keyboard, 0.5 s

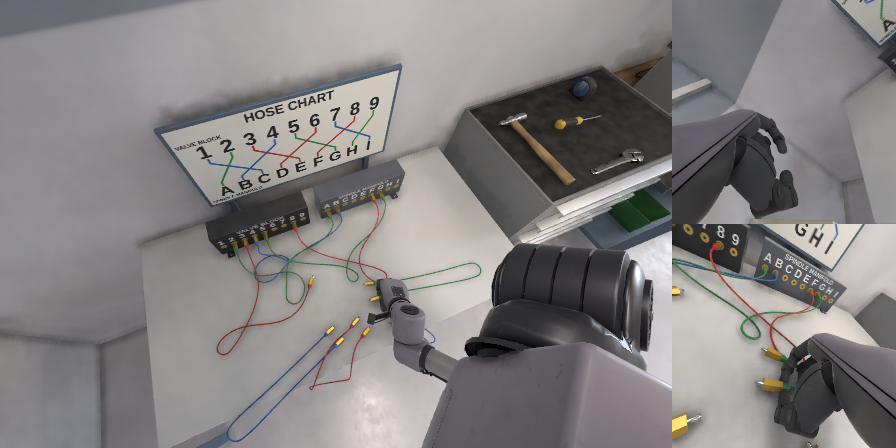R 140 896 212, -12 99 1, 5 0 100, 0, tips 14 35 107, 22 55 109, 5 43 67, -11 41 59, -27 38 54. L -373 600 -200, -49 86 12, 63 45 -64, 12, tips 16 -28 108, 23 -66 109, 5 -43 74, -11 -40 66, -27 -38 59. Base. Head -58 62. Camera 896, 0 88 47, 100 0 0

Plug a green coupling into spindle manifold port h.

R> d24 r44 w10 middle 0 1 -3 ring 0 1 -2 little 0 1 -2 L> x1
